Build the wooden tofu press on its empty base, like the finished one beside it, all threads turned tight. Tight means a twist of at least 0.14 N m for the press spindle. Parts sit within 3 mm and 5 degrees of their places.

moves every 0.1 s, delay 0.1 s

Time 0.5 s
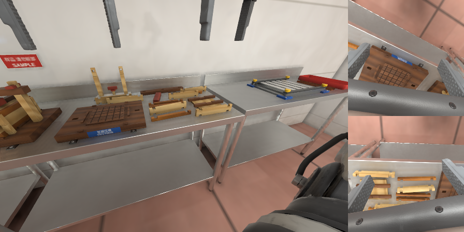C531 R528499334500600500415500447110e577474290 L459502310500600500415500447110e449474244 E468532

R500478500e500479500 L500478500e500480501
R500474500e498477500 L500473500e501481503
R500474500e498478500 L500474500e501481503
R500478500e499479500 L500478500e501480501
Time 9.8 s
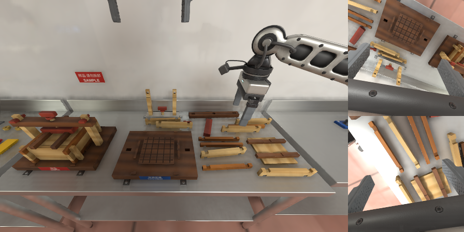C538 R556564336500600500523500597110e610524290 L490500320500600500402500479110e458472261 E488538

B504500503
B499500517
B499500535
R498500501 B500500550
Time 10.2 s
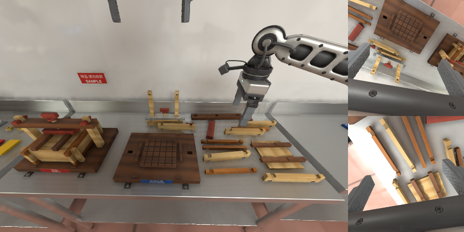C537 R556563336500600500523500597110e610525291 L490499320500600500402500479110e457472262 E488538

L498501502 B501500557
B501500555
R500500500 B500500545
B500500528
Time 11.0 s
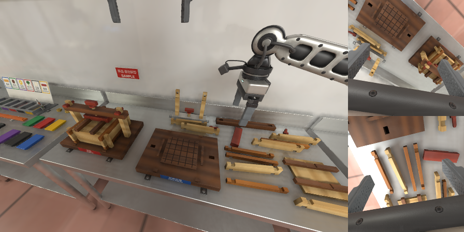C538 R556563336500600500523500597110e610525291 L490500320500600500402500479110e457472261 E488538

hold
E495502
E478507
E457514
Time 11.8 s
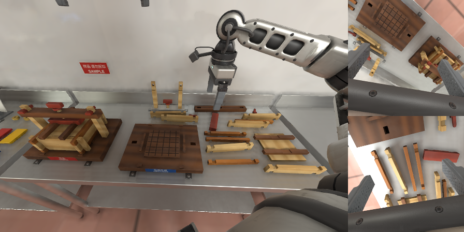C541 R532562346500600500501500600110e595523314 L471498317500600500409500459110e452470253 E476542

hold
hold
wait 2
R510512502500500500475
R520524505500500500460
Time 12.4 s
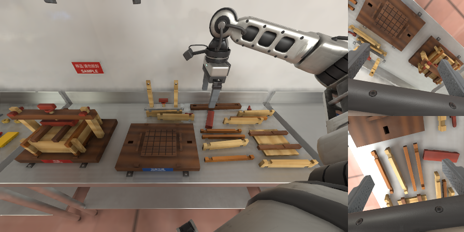C541 R531562347500600500500500600110e595524314 L470498316500600500409500458110e451470252 E475542

R527532507500500500460
R529535508500500500460
R530537508500500500466
R531537508
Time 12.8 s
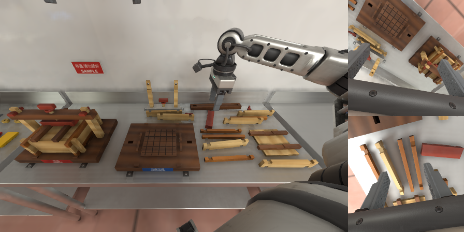C541 R543576350500600500500500600036e602529308 L470498316500600500409500458110e451470252 E475542

R531537508
R530536508
R526532507
R521526505
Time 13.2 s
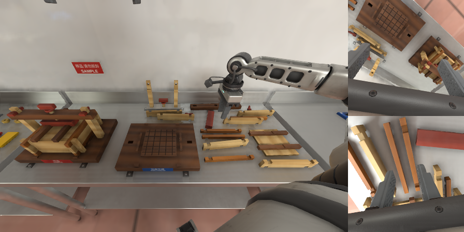C541 R556592353500600500500500600036e607532302 L470498316500600500409500458110e451470252 E475542

R512514503
R504504501
hold
hold
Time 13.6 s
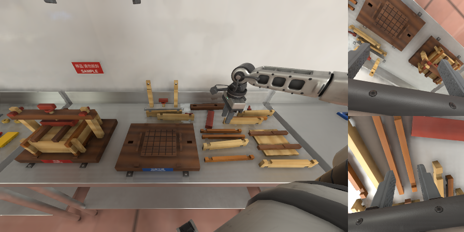C541 R560597354500600500500500600036e608533301 L470498316500600500409500458110e451470252 E475542

R500516500500500500494
R500532500
R500542501
R500541501
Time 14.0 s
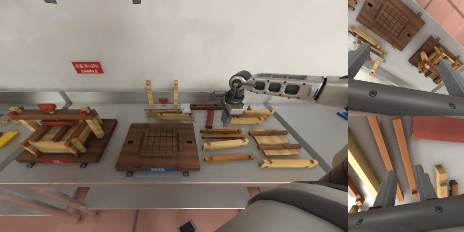C541 R560609355500600500500500600030e607535303 L470498316500600500409500458110e451470252 E475542

R501533500
R500522499
R500511499
hold
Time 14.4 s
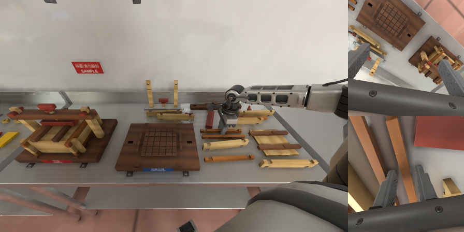C541 R561619354500600500500500600030e605537304 L470498316500600500409500458110e451470252 E475542

hold
R500500501500500500470
hold
hold
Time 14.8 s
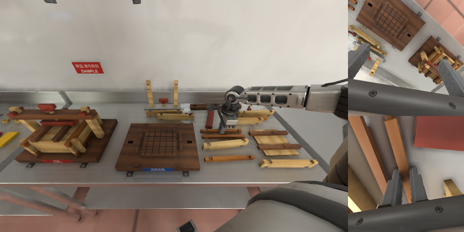C541 R561619355500600500500500600013e605537304 L470498316500600500409500458110e451470252 E475542

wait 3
R495486499500494500500e501494500
R487473497500488500500e501491500
R471472494500483500500
R457479490500479500500
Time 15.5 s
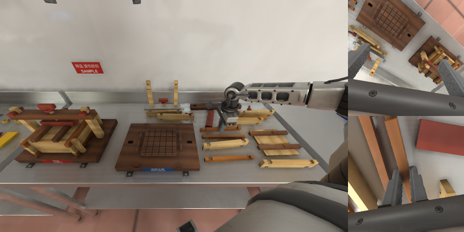C541 R557612354500600500488500599013e604535305 L470498316500600500409500458110e451470252 E475542

R448486489500477500500
R446491488500477500500
R446494488500477500500
R446494489500477500500e467498525
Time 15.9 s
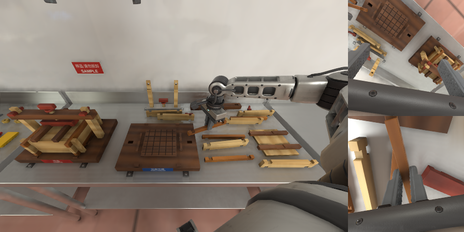C541 R535606349500600500456500590013e594536315 L470498316500600500409500458110e451470252 E475542

R446494489500477501500
R446494489500477501500
R446495488499477500500
R446495488500477500500
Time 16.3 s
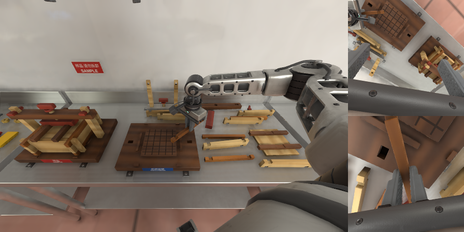C541 R511604344500600500428500569013e577535325 L470498316500600500409500458110e451470252 E475542

R446494488500477500500
R446494489500478500500
R446494489500478501500
R446495488500477501500
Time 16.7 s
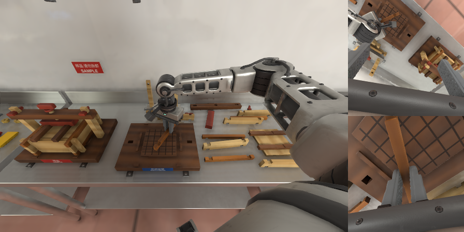C541 R488601339501600500409501541013e556536330 L470498316500600500409500458110e451470252 E475542

R447500488500477500500
R450507489500478500500
R465517493500482501500
R481523497501487501500
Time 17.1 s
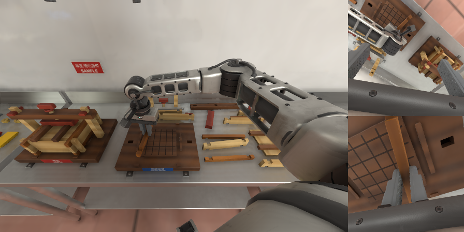C541 R466603334500600500400501509013e536538329 L470498316500600500409500458110e452470252 E475542

R493517499501493501500
hold
R501501500
hold
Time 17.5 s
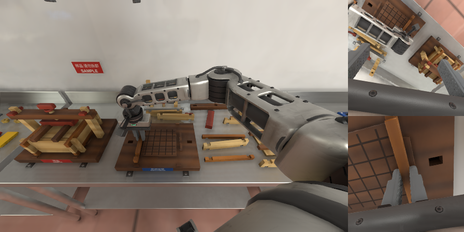C541 R463608334500600501400500500013e534540329 L470498316500600500409500458110e451470252 E475542

hold
hold
R500500500
R500502501499500499500
R500503502
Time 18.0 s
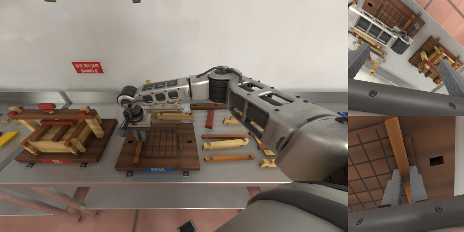C541 R463608334500600500400500500013e534541328 L470498316500600500409500458110e451470252 E475542

R500503501
R500504501
R500505500
R500506500
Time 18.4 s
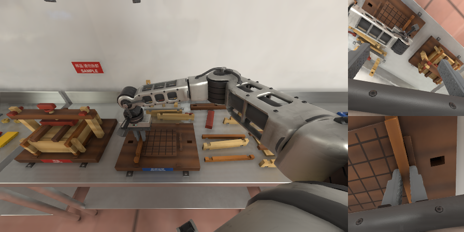C541 R463610334500600500400500500013e534541328 L470498316500600500409500458110e451470252 E475542

R500504500
hold
R500501500
hold
R500501500500500500515
hold
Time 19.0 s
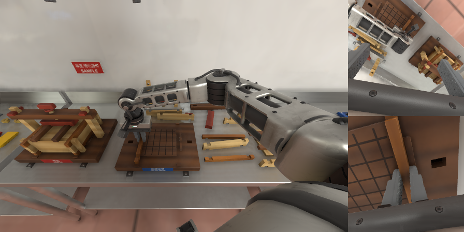C541 R463611334500600500400500500013e533542328 L470498316500600500409500458110e451470252 E475542

hold
hold
hold
hold
R507486498500505500500
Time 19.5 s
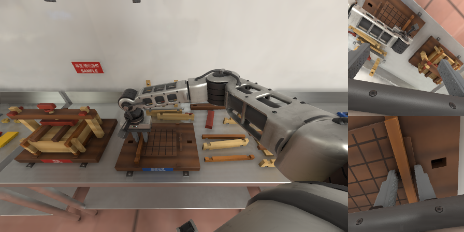C541 R463612334500600500400500500028e533542328 L470498316500600500409500458110e451470252 E475542

R518474496500511500508
R534477494500517500500e537484506
R547488491500522500500e548488504 Le500498499
R554494490500524500500
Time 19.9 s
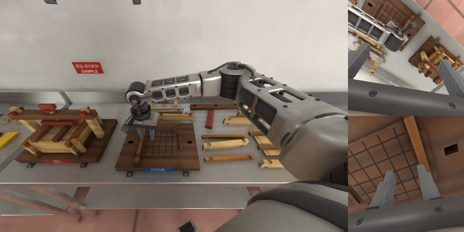C541 R476604332500600500403500524036e548537330 L470499316500600500409500458110e451470252 E475542

R556496490500525500500
R556496490500525500500
R555497489499525499500
R555496489499525499500
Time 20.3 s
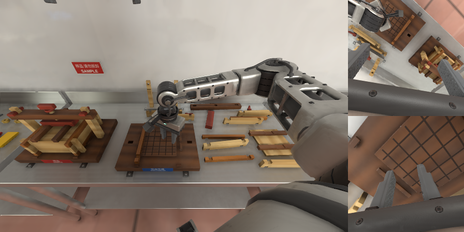C541 R500602327500600500418499557036e572535327 L470498316500600500409500458110e451470252 E475542

R555496489499525500500
R555496489500525500500
R555496490500525499500
R555496490499524499500
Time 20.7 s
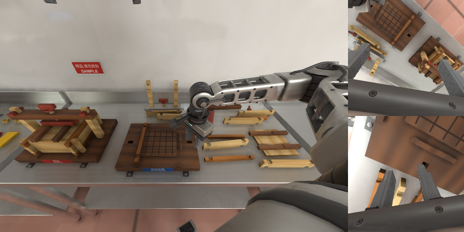C541 R524600323500600500445499583036e595534314 L470498316500600500409500458110e451470252 E475542

R555496490499524500500
R555496489500525500500
R554496489500524499500
R548496491500521499500
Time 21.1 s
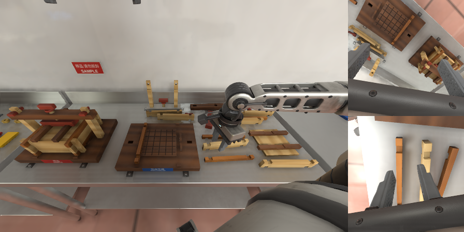C541 R547598318499600500478500598036e614532292 L470498316500600500409500458110e451470252 E475542

R539497493500518500500
R523498496500511500500
hold
R501500500499500499500
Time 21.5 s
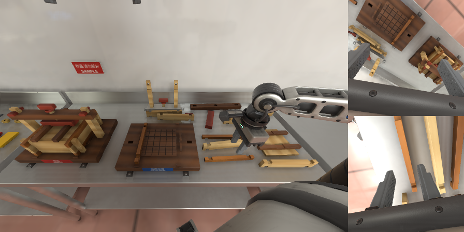C541 R558597316499600500495499600036e620531279 L470498316500600500409500458110e451470252 E475542

hold
hold
R499516501500500500494
R499533501
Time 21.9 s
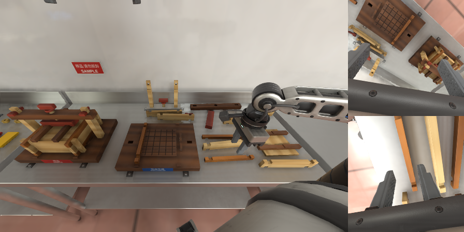C541 R558599316500600500495500600030e619531280 L470498316500600500409500458110e451470252 E475542

R500541501500499500500
R500541500
R500533500
R500522500
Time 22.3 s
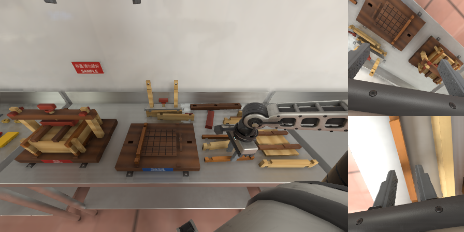C541 R558616316500600499494501600030e617532286 L470498316500600500409500458110e451470252 E475542

R500511500
hold
hold
R500499500500500500470
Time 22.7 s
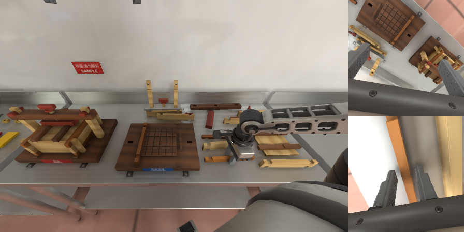C541 R558619316500600500494500600030e616533287 L470498316500600500409500458110e451470252 E475542

hold
hold
hold
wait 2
R497487501500493500500
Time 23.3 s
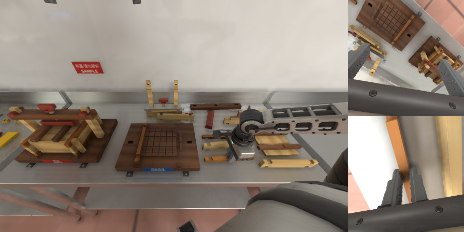C541 R558619316500600500494500600013e616533287 L470498316500600500409500458110e451470252 E475542

R493473502500484500500
R482468506500475500500
R470470510500470500500
R460478513500467500500
